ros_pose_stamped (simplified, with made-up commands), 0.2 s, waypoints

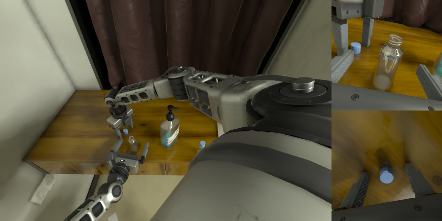R 522 -237 775, -1 0 -100, 14 -99 0, 64. L 423 -212 797, 52 -84 -17, -85 -53 0, 110. Base. Head -48 45. Camera 94 -60 1337, 47 -52 -71, -74 -67 0
right_pose: {position: {x: 0.5225, y: -0.2370, z: 0.7748}, orientation: {x: 0.998, y: 0.070, z: -0.003, w: 0.001}}
right_gripper: {position: 0.0640}
left_pose: {position: {x: 0.4226, y: -0.2122, z: 0.7974}, orientation: {x: 0.669, y: -0.371, z: 0.563, w: 0.313}}
left_gripper: {position: 0.1100}
base: {forward: 0.0000, left: 0.0000, turn_left: 0.000}
head: {pan: -0.836, tilt: 0.787}

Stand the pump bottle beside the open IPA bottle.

right_pose: {position: {x: 0.5225, y: -0.2370, z: 0.7778}, orientation: {x: 0.998, y: 0.070, z: -0.003, w: 0.001}}
left_pose: {position: {x: 0.4213, y: -0.2107, z: 0.7984}, orientation: {x: 0.669, y: -0.371, z: 0.563, w: 0.313}}
base: {forward: -0.0003, left: 0.0000, turn_left: 0.000}
